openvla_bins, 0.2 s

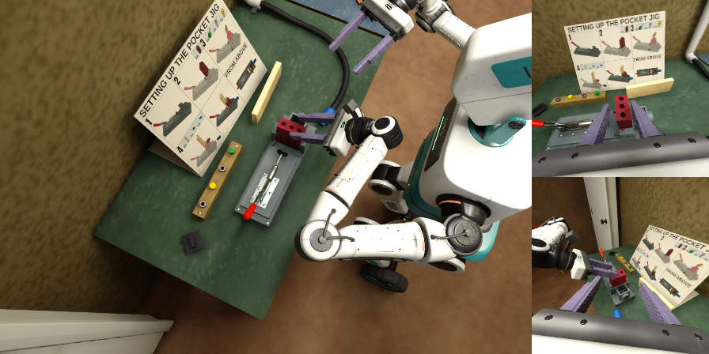R 206 -307 1076, -68 68 28, -55 -72 42, 88. L 92 -136 1137, -72 -13 68, 43 -85 29, 48. Base. Camera 2015, 0 -32 -95

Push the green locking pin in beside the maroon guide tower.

95 146 138 132 122 119 105 118 144 112 127 130 129 96 128 128 128
